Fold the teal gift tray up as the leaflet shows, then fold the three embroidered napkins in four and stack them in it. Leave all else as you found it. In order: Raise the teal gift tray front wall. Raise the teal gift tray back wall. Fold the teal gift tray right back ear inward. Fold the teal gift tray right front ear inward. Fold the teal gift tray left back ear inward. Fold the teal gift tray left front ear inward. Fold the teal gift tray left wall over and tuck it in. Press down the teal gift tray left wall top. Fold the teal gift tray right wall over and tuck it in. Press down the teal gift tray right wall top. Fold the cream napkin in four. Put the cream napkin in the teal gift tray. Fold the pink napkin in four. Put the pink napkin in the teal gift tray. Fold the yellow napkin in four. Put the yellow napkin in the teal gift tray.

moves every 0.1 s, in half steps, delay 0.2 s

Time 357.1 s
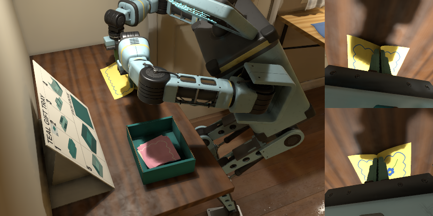C541 R449697561500600500593500537002e501646617 L469696511500600500407500463002e493642438

R498464480 L496464480
R496466478 L495466475
R494470477 L493470475
R495474475500502500500 L493476475498502499500
R495480475 L494480473
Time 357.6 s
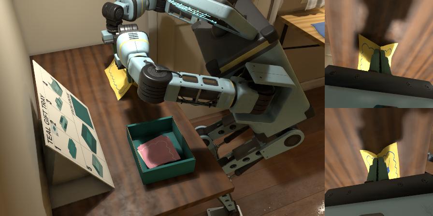C541 R448688556500600500593500537002e498642613 L468686505500600501407500463002e494637433

R495482474 L494484473
R494484471 L492486470e505490476
R493486469 L493488467500502500500e506488473
R493488467500502500500 L494488465
R494490465 L493490462
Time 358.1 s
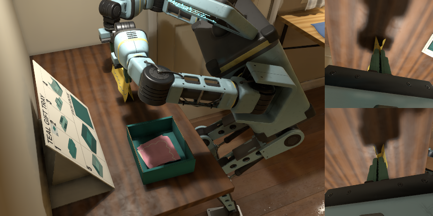C541 R446683548500600500593500537002e494639607 L466682497500600500407500464002e495635427

R495490463 L491488462
R493492462e487488467 L489490461500502500500
R493492462500502500500e488486469 L489492461
R493492462 L489494461
R491494462 L489494461
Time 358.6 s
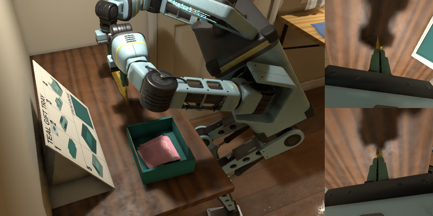C541 R444680538500600500594500535002e490637598 L463679487500600500406500465002e497634418

R489496461 L487496461
R488498463499502502500 L486498464500502500500
R488500465 L485500466
R486500469500502500500 L485502468500502500500
R486502471 L484502470
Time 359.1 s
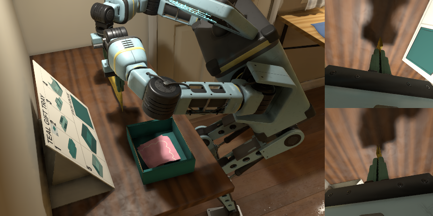C541 R441679528500600500594500534002e487636589 L460678476500600500406500466002e499635411

R489502474500502500500 L485502474
R489502480 L487502479498502499500
R493502488 L491502487
R496502493 L495502494500500500500
L499500498
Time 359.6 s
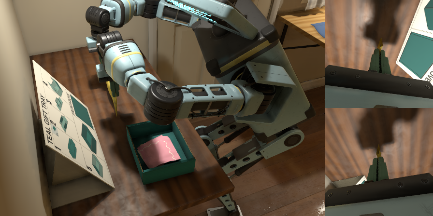C541 R438679522500600500594500533002e485636581 L456678470500600500405500467002e500636408

hold
L500500500
hold
hold
hold
hold
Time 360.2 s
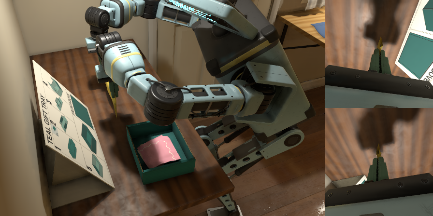C541 R438679521500600500594500533002e485637581 L456678470500600500406500467002e500636408

hold
R500502500 L500502500
R502504501499500502500 L504504501499500502500e503494497
R508506502499500504500 L508506502499500504500
R511508503498500506500 L510508503498500506500
R513512506498500508500e508500530 L513512504498500508500
R515516507497500510500e509498532 L517516507497502510500
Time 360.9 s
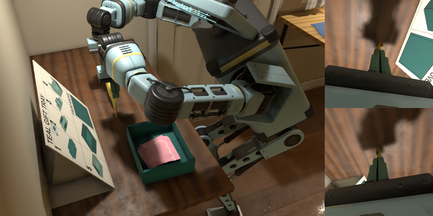C541 R440681522497600499594503533002e485637584 L457680470497600499406497467002e501636407

R517518505495500511500 L517518507497500511500
R519518506495500511500 L519516506497500511500
R519516508495500511500 L519516506496500513500
R519516508496500513500 L517516505496500513500
R517518505496500513500 L517516507497500511500
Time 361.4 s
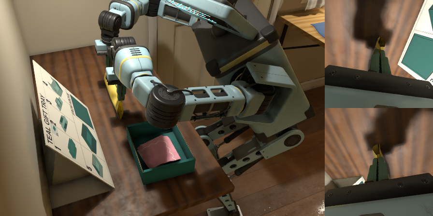C541 R444685523487599495594514532002e488639593 L462684472486599495407485468002e502636405

R517518505496500513500 L519516506497500511500
R519516508497500511500 L519518506494500513500
R519516508495500511500 L519516508494500513500
R517516505494500513500 L519516508496500513500e499496504
R517516505495500515500 L517516505496500513500e499496504
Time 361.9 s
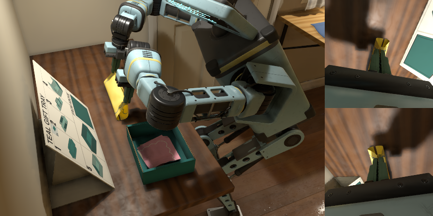C541 R449690525475596491591527531002e491641601 L467689474475596491409473469002e502637405

R519516506495500515500 L517514505495500515500e498494506
R519516506495500515500 L519516506495500515500
R517516507493500515500 L519516508495502515500
R517516507493500515500 L517516505493500515500
R519516508495500515500 L517514505493500515500
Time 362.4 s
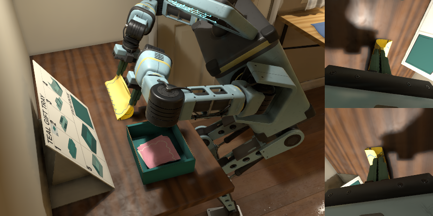C541 R454694527461591486586541530002e495644609 L472694476461591487414459470002e501636406

R519516506495500515500 L519514508495500515500
R519516506496500513500 L519514508495500515500
R519514508496500513500 L519514506496500513500
R519514508496500513500 L521514506497500511500
R521514506497500511500 L521514506497500511500
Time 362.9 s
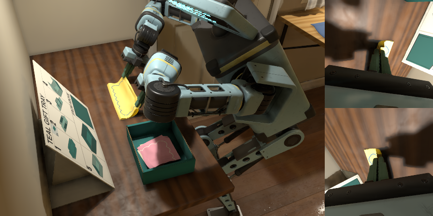C541 R459699529449584482579554528002e498648614 L477698477449584482421446472002e499637412

R521514506497500510500 L521512506495500509500
R519512508497500510500 L519512508497500510500
R517510505496500507500 L517510507497500510500
R513508504496500507500 L513508504498500506500e496496520
R510506503 L510506503499500504500e498486514
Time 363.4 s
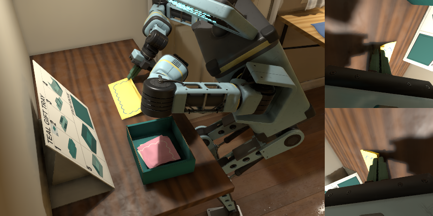C541 R465702530441578480574562525002e501653618 L483701479441578480426437474002e496638418

R506502502499500502500 L506504502e500486515
R502500501 L502500501498500501500
hold
L500500500500500500500
hold
